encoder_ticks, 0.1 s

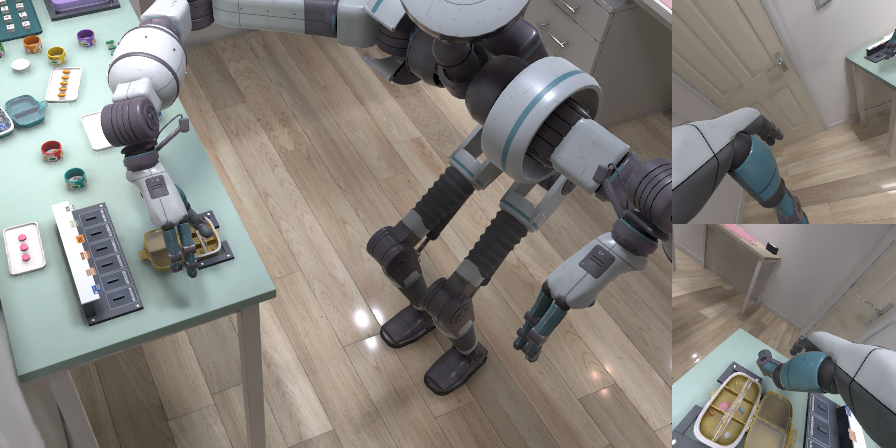R joints 122 53 -85 103 107 -59 -32, 730 -139 870, 0 0 -100, 23 97 0, 30, tips 83 81 124, 29 149 141, 5 113 156. L joints -10 71 92 132 94 -98 24, 420 511 1088, 0 0 -100, -100 0 0, 119, tips 21 14 152, 30 -130 154, 6 -130 154. Torso joints 286. Base. Camera 1146 823 2066, -44 -50 -74, -79 62 4
3439,2652,1076,3221,3265,1372,1686,30,83,81,124,29,149,141,5,113,156,1929,2859,3095,3553,3118,937,2319,119,21,14,152,30,-130,154,6,-130,154,286,0,0,2048

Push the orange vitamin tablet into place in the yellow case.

3439,2652,1076,3221,3265,1372,1686,34,75,129,89,38,175,122,7,189,127,1930,2859,3095,3553,3118,937,2319,119,21,14,152,30,-130,154,6,-130,154,286,0,0,2048
